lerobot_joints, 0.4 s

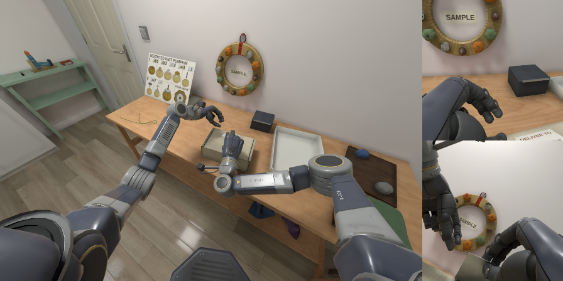R joints 12 69 -116 91 -31 -97 120, 581 -15 945, 89 -2 -46, 45 -13 88, 0, tips 16 42 123, 23 52 125, 6 52 124, -10 43 57, -22 42 52. L joints 14 54 -30 59 62 -58 5, 683 35 946, 0 -66 -75, -96 22 -19, 20, tips 15 -27 124, 24 -62 125, 6 -62 125, -10 -41 66, -22 -39 59. Torso joints 535. Base. Camera 115 10 1397, 69 9 -72, 12 -99 0
{"right_j1.pos": 12.5, "right_j2.pos": 68.8, "right_j3.pos": -116.5, "right_j4.pos": 90.8, "right_j5.pos": -31.1, "right_j6.pos": -97.5, "right_j7.pos": 119.6, "right_grip.pos": 0, "right_thumb_x.pos": 15.6, "right_thumb_y.pos": 41.5, "right_thumb_z.pos": 123.1, "right_index_x.pos": 23.2, "right_index_y.pos": 51.7, "right_index_z.pos": 124.5, "right_middle_x.pos": 6.1, "right_middle_y.pos": 52.1, "right_middle_z.pos": 124.4, "right_ring_x.pos": -10.2, "right_ring_y.pos": 43.1, "right_ring_z.pos": 56.7, "right_little_x.pos": -22.0, "right_little_y.pos": 41.7, "right_little_z.pos": 51.5, "left_j1.pos": 14.0, "left_j2.pos": 54.0, "left_j3.pos": -29.7, "left_j4.pos": 59.1, "left_j5.pos": 62.4, "left_j6.pos": -58.3, "left_j7.pos": 4.9, "left_grip.pos": 21, "left_thumb_x.pos": 15.4, "left_thumb_y.pos": -27.1, "left_thumb_z.pos": 124.3, "left_index_x.pos": 23.9, "left_index_y.pos": -61.7, "left_index_z.pos": 125.5, "left_middle_x.pos": 6.1, "left_middle_y.pos": -62.5, "left_middle_z.pos": 125.3, "left_ring_x.pos": -9.8, "left_ring_y.pos": -40.5, "left_ring_z.pos": 65.6, "left_little_x.pos": -21.5, "left_little_y.pos": -39.2, "left_little_z.pos": 59.1, "t1.pos": 534.9, "forward.pos": 0.0, "left.pos": 0.0, "turn_left.pos": 0.0}

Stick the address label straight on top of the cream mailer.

{"right_j1.pos": 11.9, "right_j2.pos": 65.9, "right_j3.pos": -117.2, "right_j4.pos": 90.2, "right_j5.pos": -32.0, "right_j6.pos": -98.4, "right_j7.pos": 120.2, "right_grip.pos": 0, "right_thumb_x.pos": 17.5, "right_thumb_y.pos": 58.4, "right_thumb_z.pos": 116.1, "right_index_x.pos": 21.2, "right_index_y.pos": 42.9, "right_index_z.pos": 120.6, "right_middle_x.pos": 5.4, "right_middle_y.pos": 44.2, "right_middle_z.pos": 120.2, "right_ring_x.pos": -10.6, "right_ring_y.pos": 42.6, "right_ring_z.pos": 56.9, "right_little_x.pos": -21.6, "right_little_y.pos": 41.7, "right_little_z.pos": 52.1, "left_j1.pos": 13.0, "left_j2.pos": 54.8, "left_j3.pos": -29.6, "left_j4.pos": 57.5, "left_j5.pos": 64.4, "left_j6.pos": -58.3, "left_j7.pos": 0.0, "left_grip.pos": 7, "left_thumb_x.pos": 14.5, "left_thumb_y.pos": -33.4, "left_thumb_z.pos": 124.3, "left_index_x.pos": 24.0, "left_index_y.pos": -52.7, "left_index_z.pos": 125.5, "left_middle_x.pos": 6.1, "left_middle_y.pos": -54.4, "left_middle_z.pos": 125.3, "left_ring_x.pos": -9.8, "left_ring_y.pos": -40.6, "left_ring_z.pos": 65.7, "left_little_x.pos": -21.4, "left_little_y.pos": -39.3, "left_little_z.pos": 58.5, "t1.pos": 535.0, "forward.pos": 0.0, "left.pos": 0.2, "turn_left.pos": 0.0}
